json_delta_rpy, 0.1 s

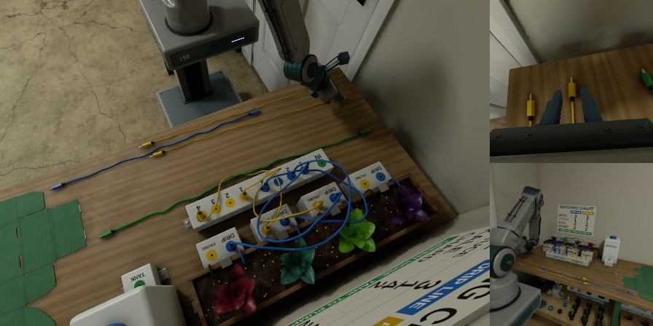R 518 318 39, 10 70 -71, 99 -13 1, 28. Camera 891 -186 714, -37 18 -91, 43 90 0

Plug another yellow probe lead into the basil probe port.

{"arm": {"position": {"x": 0.7, "y": 4.1, "z": -5.0}, "rotation": {"roll": -0.1, "pitch": 0.1, "yaw": -0.2}}}
